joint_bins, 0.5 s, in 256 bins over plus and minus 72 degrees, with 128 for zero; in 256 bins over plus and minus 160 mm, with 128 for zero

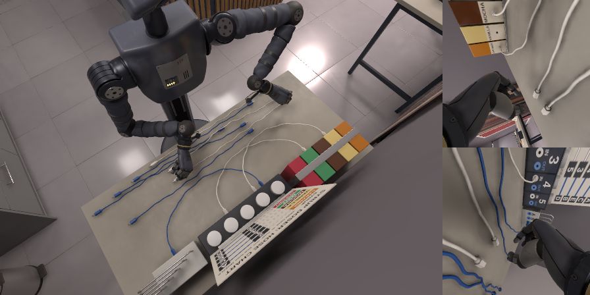R joints -7 12 -46 123 -58 -100 4, 358 -194 924, 6 -81 -58, 99 11 -6, 13, tips 15 27 124, 15 66 126, 7 44 74, -10 40 66, -22 39 60. L joints 45 83 -107 133 -11 -96 69, 281 487 924, -12 80 -58, -99 -11 6, 13, tips 15 -27 125, 16 -67 126, 7 -43 74, -10 -40 66, -22 -39 60. Torso joints 798. Base. Camera 718 -151 1937, -34 18 -92, 52 85 -2

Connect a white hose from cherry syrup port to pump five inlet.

124 129 128 115 128 137 143 34 128 128 128 128 128 128 128 128 128 128 128 128 128 128 128 131 117 115 114 126 130 140 34 128 128 128 128 128 128 128 128 128 128 128 128 128 128 128 128 128 128 128
